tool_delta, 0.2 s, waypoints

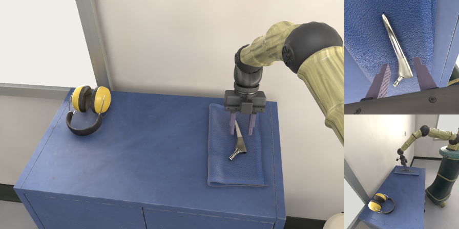R 165 763 728, -6 96 -26, 100 5 -5, 42. Camera 811, -4 69 73, 100 5 0

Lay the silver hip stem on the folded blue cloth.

R474502458500500500517
